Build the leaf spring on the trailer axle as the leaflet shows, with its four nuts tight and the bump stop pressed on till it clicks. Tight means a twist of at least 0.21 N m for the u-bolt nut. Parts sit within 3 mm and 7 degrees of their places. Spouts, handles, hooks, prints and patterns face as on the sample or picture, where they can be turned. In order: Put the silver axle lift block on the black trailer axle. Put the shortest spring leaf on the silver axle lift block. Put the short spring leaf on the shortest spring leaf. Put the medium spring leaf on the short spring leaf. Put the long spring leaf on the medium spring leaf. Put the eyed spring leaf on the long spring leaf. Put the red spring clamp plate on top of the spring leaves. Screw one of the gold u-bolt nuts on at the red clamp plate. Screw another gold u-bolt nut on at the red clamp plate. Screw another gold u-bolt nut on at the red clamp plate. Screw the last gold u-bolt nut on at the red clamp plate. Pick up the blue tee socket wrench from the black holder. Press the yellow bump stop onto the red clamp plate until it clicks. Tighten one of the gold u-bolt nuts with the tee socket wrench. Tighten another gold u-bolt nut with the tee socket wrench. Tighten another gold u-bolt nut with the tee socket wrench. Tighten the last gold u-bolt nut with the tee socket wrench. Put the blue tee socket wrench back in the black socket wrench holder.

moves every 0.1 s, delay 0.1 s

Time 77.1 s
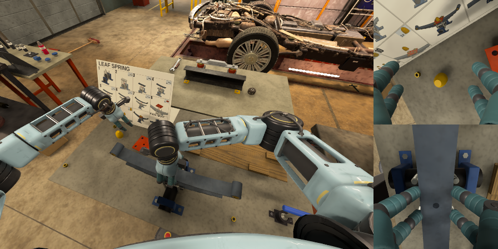C552 R489626293501600499532500595035t519475630i519526631m481526631r481474631e564578304 L422633363494592539562533429094t518555631i519444631m481445631r481555631e394576271 E494552

R501501498
R502501498
R501502498
R501503499
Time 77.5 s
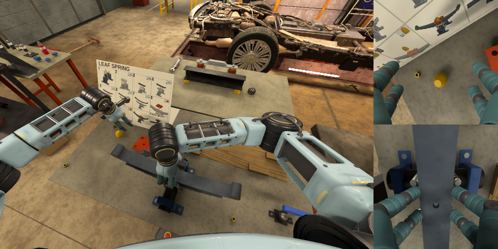C552 R489628293501600500532500595035t519475630i519526631m481526631r481474631e564579304 L422633363494592539562534429094t518555631i519444631m481445631r481555631e394576271 E494552

R501503499
R501502499
R501502499
R501502499
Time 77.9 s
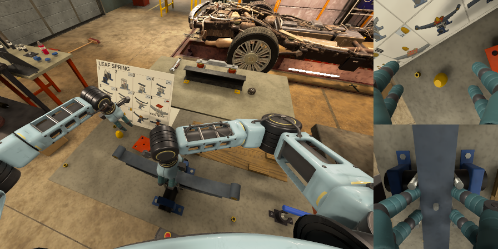C552 R489631293501600499532500595035t519475630i519526631m481526631r481474631e564580303 L422633363494592539562533429094t518555631i519444631m481445631r481555631e394576271 E494552

R501502499
R501502499
R501502498
hold
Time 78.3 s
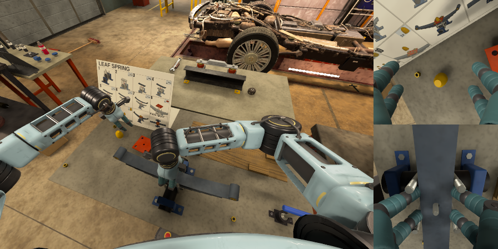C552 R489633293501600499532500595035t519475630i519526631m481526631r481475631e564581303 L422633363494592539562533429094t518555631i519444631m481445631r481555631e394576271 E494552

R501498498
R501497499
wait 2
R501500499t500518494i500472489m500472489r500527489 L505499495499494497500
Rt500502500i500497500m500497500r500503500 L510500491498487494500
